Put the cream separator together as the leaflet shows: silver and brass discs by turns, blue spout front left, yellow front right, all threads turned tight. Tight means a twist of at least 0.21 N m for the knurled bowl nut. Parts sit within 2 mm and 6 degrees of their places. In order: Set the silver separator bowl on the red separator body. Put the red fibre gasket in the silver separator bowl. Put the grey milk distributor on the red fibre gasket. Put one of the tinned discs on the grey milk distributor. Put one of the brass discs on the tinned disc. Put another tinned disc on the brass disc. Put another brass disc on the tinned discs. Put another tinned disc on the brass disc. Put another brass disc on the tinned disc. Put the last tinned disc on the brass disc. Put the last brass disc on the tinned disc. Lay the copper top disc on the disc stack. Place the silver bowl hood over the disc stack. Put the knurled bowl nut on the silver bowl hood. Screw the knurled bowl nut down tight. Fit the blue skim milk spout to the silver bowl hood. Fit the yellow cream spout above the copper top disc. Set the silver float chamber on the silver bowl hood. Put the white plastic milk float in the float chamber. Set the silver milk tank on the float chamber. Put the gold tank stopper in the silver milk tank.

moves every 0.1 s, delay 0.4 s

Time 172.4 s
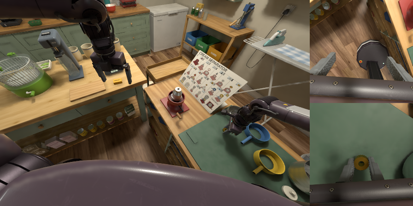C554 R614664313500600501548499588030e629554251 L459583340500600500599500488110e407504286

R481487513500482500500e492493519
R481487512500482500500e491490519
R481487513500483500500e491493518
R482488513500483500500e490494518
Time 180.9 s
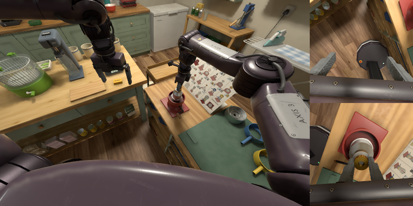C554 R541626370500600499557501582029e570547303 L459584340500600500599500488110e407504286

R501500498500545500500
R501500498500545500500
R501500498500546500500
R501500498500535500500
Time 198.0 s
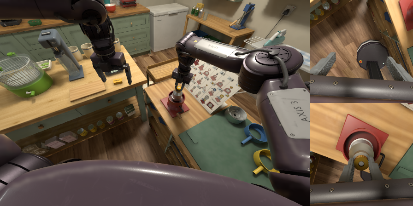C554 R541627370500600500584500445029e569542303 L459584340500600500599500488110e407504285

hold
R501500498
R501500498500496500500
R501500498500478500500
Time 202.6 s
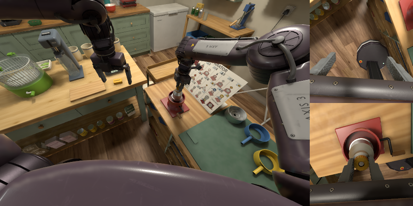C554 R541627370499600500531500405030e567532301 L459584340500600500599500488110e407504285

R501499498501552500490
R501499498501552500500
R501499498500552500500e497509502
R501499498500551500500e493503502
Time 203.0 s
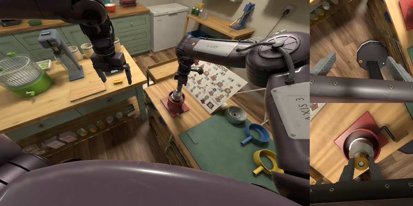C554 R541627370499600500478499402029e568535302 L459584340500600500599500488110e407504285

R501499498500551500500
R501499498500552500500e493504502
R501499498500552500500e493500501
R501499498500552500500e494501501
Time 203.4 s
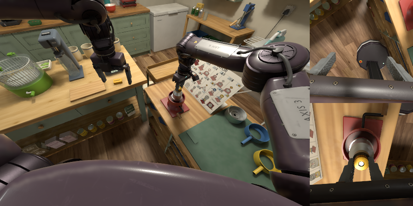C554 R541627370499600500415500448029e570540302 L459584340500600500599500488110e407504285

R500499498500552500500e495502501
R500499498500552500500e495502501
R500499498500552500500e495502501
R500499498500552501500e495501501
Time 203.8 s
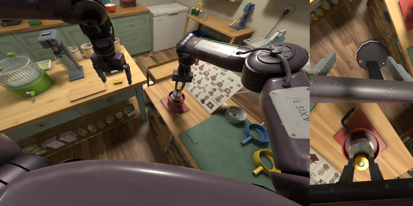C554 R541627370500600500403500524029e570540302 L459584340500600500599500488110e407504285

R500499498500552501500
R500499498500552501500e497504501
R500499498500552501500e495501501
R500499498500552501500e496502501
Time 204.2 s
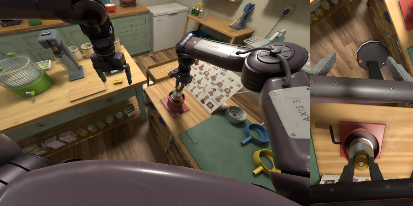C554 R541627370500600500450500587029e569540302 L459584340500600500599500488110e407504285

R500499498500552501500e497503501
R500499498500552501500e496502501
R500499498500552501500e496502501
R500499498501552501500e498503501
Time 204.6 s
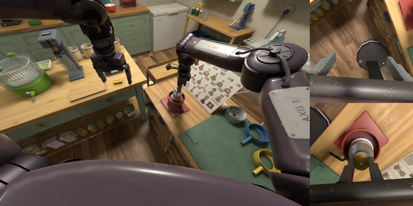C554 R541627370500600500527500596029e569540302 L459584340500600500599500488110e407504285

R500499499501552501500e498504501
R500499499500552501500
R500499499501552501500e497509502
R501499499501548501500
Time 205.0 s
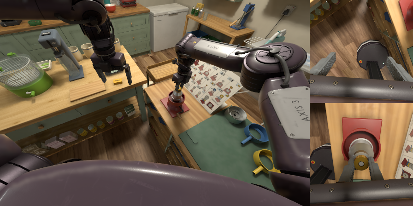C554 R541628370500600500588500548029e569540302 L459584340500600500599500488110e407504285

R501499499501530501500
hold
hold
R501499499501500500500
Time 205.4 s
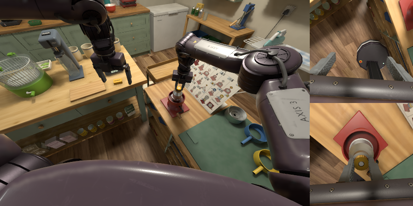C554 R541628370500600500595499470029e569542303 L459584340500600500599500488110e407504285

hold
R501499499501500500510
hold
hold
hold
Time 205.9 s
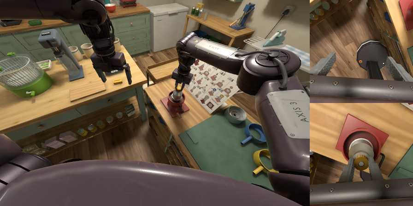C554 R541628370500600500584500446029e570543303 L459584340500600500599500488110e407504285

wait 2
R500500497500496500500
R500499497500478500500
R500499498500459500500e494489499
R501499498500450500500
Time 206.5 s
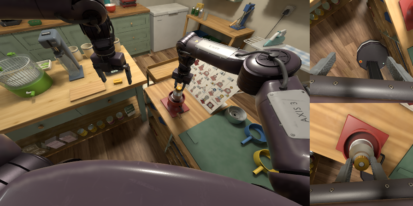C554 R541627370500600500584500446039e570543303 L459584340500600500599500488110e407504285

R501499497500449500500
R501500498500448500500
R501500498500448500500
R501499498500449500500
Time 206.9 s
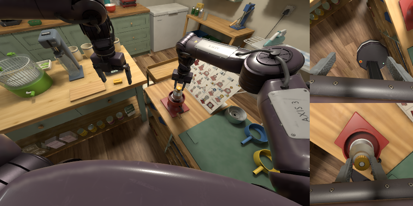C554 R541627370500600500597500477039e569540302 L459584340500600500599500488110e407504285

R501499498500449500500e495497500
R501499498501448500500e496503502
R501499498500448500500
R501500498500449500500e496503501
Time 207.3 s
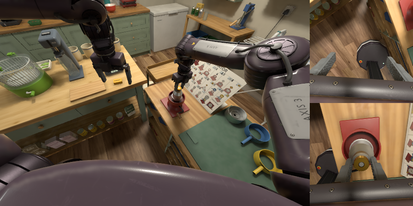C554 R541628370500600500585500553039e568536302 L459584340500600500599500488110e407504285

R500499498501449500500e497505502
R501500498500448500500e497504501
R501499498500448500500e496503501
R501499498500449500500e496503501
